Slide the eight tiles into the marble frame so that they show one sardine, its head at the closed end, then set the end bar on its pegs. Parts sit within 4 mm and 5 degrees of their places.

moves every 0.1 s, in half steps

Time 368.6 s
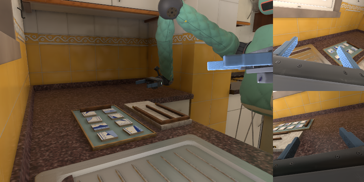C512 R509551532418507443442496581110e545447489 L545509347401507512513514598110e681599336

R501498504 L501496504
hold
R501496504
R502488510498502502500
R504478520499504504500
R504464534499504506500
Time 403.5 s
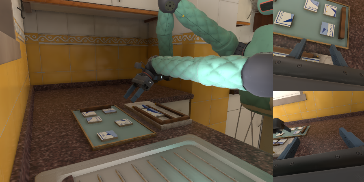C512 R510540542415501447447493584110e547438499 L493556458439572467453500588066e589515367

L393496463499502504500
L391496463
L391500463497502507500
L391506463
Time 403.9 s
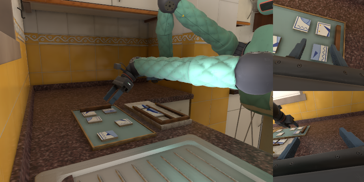C512 R510540542415501447447493584110e547438499 L467557449437570467453500589066e586514373

L405514469499500504500
L422518472499500504500
L448518481
L475512488
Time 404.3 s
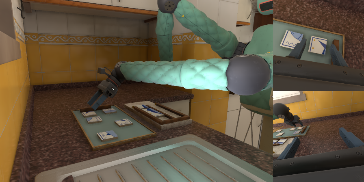C512 R510540542415501447447493584110e547438499 L452561445436569466453500588066e583516380

L493504497
hold
hold
hold
hold
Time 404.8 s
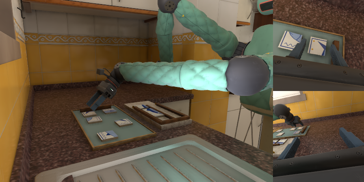C512 R510540542415501447447493584110e547438499 L451562444436569466454500589066e583517381

hold
L488510492
L475524486
L477528488
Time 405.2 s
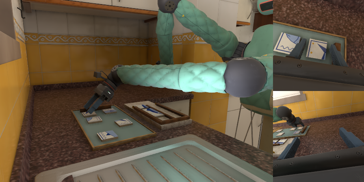C512 R510540542415501447447493584110e547438499 L447566443436569466454500589066e583518383

L488520492
L497510496
L502502498
L504498499
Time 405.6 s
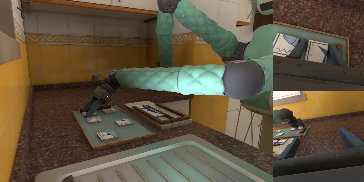C512 R510540542415501447447493584110e547438499 L446568442436569466454500589066e582520384

L504498499500500502478
hold
hold
hold
hold
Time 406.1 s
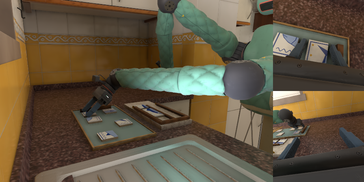C512 R510540542415501447447493584110e547438499 L446569442435568466454500589066e583520384

hold
hold
hold
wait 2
L502480500
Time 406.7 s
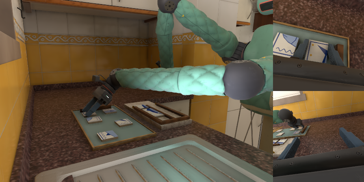C512 R510540542415501447447493584110e547438499 L446569442435568466454500589054e583520384

L504464499
L511450504500504500500
L521450512500514500500e500478490
L544454530500536500500
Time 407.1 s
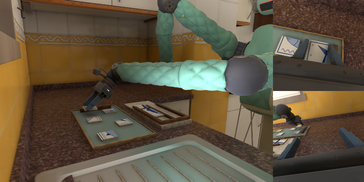C512 R510540542415501447447493584110e547438499 L448561444434568469457500590054e583516381

L570466548500558500500
L591480564500576500500
L601490575500588500500
L606496578502592500500e543510425
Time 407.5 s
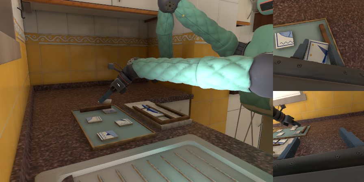C512 R510540542415501447447492584110e547438499 L465556456427568504506501600054e592515362

L609500582502592500500e536504440
L602502577502586500500
L599508571500584500500
L591514564502576500500
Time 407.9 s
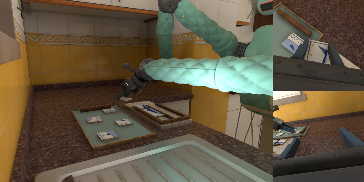C512 R510540542415501447447493584110e547438499 L486557472444568547564501576054e599514351

L584520558502568500500
L561518542502550500500
L535514524502528500500
L516506511500514500500
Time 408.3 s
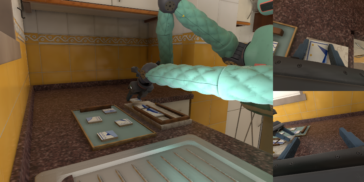C512 R510540542415501447447493584110e547438499 L498561481464568564587500549054e600521350

hold
hold
hold
L505508495
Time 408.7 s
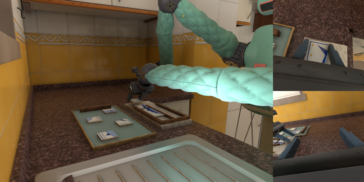C512 R510540542415501447447493584110e547438499 L499562482466568565588500547054e600521351

L504518491
L504520491
L504512491
L512504479
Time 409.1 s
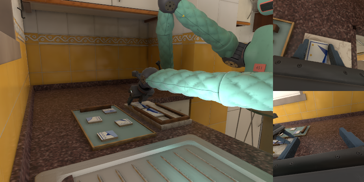C512 R510540542415501447447493584110e547438499 L499566480466568565588500547054e601524350

L522500465
L523500461
L518500468500500500510
L510500480
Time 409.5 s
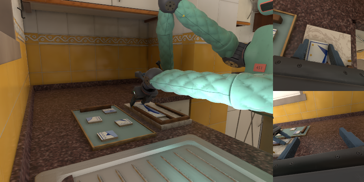C512 R510540542415501447447492584110e547438499 L503566474466568565588500547054e606524344

hold
hold
hold
hold
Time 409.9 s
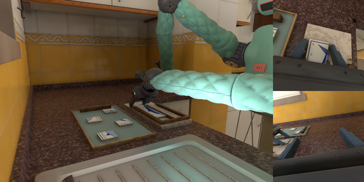C512 R510540542415501447447493584110e547438499 L503566473466568565588500547064e606524343

L504484499e495494505
L504472499
L502472502500494500500
L501482504500488500500
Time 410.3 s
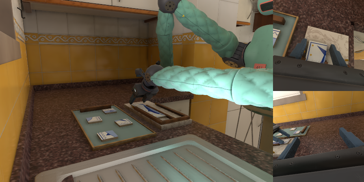C512 R510540542415501447447493584110e547438499 L503563473464568564587500549064e606521343

L498488509500474500500
L494492511500462500500e488484512
L492494514500452500500e486514521
L491494516500444500500e480532532
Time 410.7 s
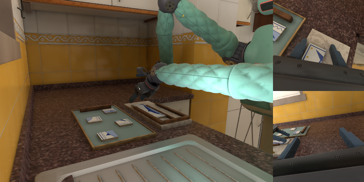C512 R510540542415501447447493584110e547438499 L501562476448568551569499572064e604518345

L489496518500438500500e472534544
L487496519500432502500e462532560
L490498522500426502500e455530574
L488496523500420500500
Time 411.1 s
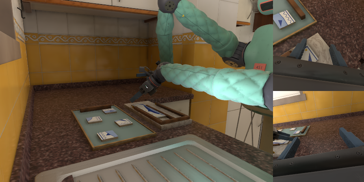C512 R510540542415501447447493584110e547438499 L498561480429568519526499597064e597524356

L488496523498418500500
L488496523498416500500
L492502522500418500500e446508624
L495506517500432500500e453472608
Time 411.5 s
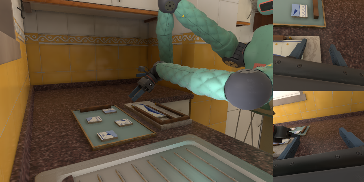C512 R510541542415501447447493584110e547438498 L495562485431568478469499595064e585527379

L498506511498454500500e467460575
L501506504498474500500e482470544
L504512497
L505514495
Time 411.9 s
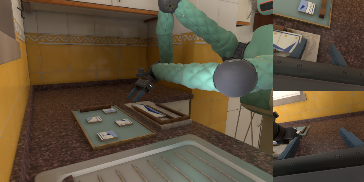C512 R510540542415501447447493584110e547437498 L495565486435568466453500588064e581520389

L511510482e502490489
L517502472e504466477
L520496466e507468470
R504496499 L522496465
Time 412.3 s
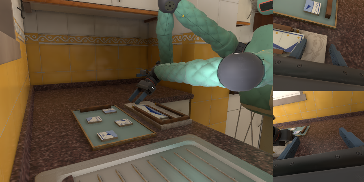C512 R510540542415501447447493584110e547438498 L498566480435568466453500588063e582515384

L522496463
L520498464
L515498473
L511498484
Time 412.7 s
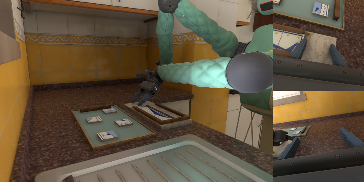C512 R510540542415501447447492584110e547438498 L501566474435568466453500589063e584514377

hold
hold
L504496497500498498500
hold
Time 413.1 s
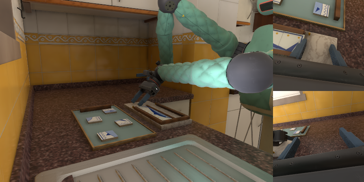C512 R510540542415501447447493584110e547438498 L501566474436568466453500588063e585514376

hold
L504484499
L500468502
L497458496
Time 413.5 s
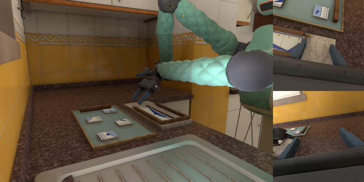C512 R510540542415501447447492584110e547437498 L501562474436568466453500588064e585513377

L492460487500500500503
L473470464
L453476442500502500500
L436486420500504500500e516492465
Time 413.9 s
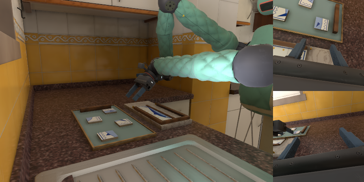C512 R510540542415501447447493584110e547438498 L493557465436569466454500589067e586510373

L431492411e519496460
L428496408500502500500e518502466
L428498410502504500500e515508471
L428498410
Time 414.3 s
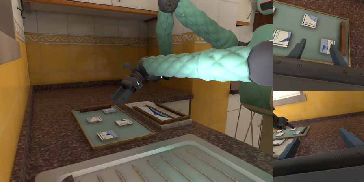C512 R510541542415501447447492584110e547437499 L477557445435569468456500590067e590507365

L430512407500504500500
L434510417
L447520433500502500500
L468520457
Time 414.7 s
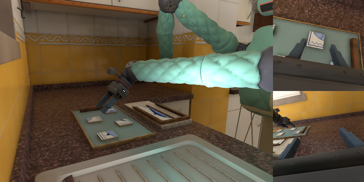C512 R510540542415501447447492584110e548438498 L465560430435570469457500590067e593510360

L485512476
L496504491
hold
hold
hold
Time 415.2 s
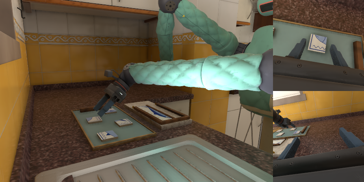C512 R510540542415501447447493584110e548438498 L463562427435569469457500590067e593512360

L491510494
L480524490
L480528490
L489522494
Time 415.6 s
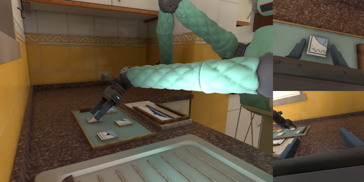C512 R510540542415501447447493584110e548438498 L459566426435569469457500590067e592514362

L497510496
L504502497
L504498499
hold
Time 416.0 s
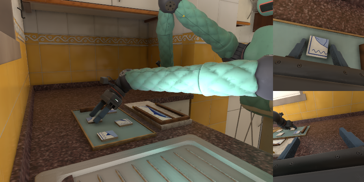C512 R510540542415501447447493584110e548438498 L459568425435569469457500590067e592516362

L502496500500502500477
hold
hold
hold
